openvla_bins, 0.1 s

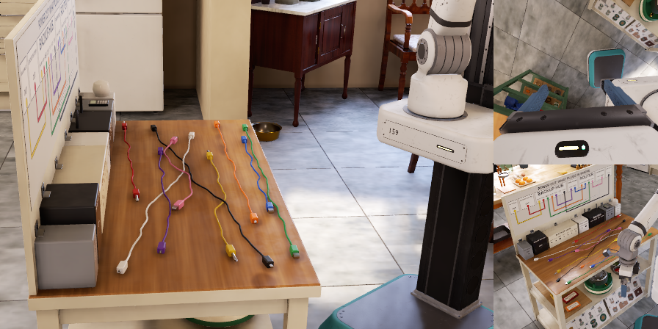R 586 -153 1375, -4 93 37, -66 -30 69, 110. Base. Camera 1471, 3 -93 -37

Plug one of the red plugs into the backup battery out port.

128 128 128 128 128 128 255 141 128 128
